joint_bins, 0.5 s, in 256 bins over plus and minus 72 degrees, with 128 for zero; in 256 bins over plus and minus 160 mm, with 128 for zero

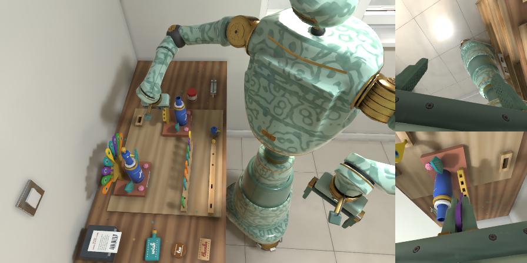R joints 28 70 -43 107 115 -137 40, 293 -465 242, -32 -28 -90, 66 -75 -1, 6. L joints 112 73 -110 138 126 -103 96, 291 288 387, 0 0 -100, 0 -100 0, 110. Torso joints 563. Base. Camera 709 253 1126, -39 -45 -80, -71 70 -5

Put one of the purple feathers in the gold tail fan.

122 128 130 126 120 136 120 14 128 128 128 128 128 128 128 255 128 128 128 128
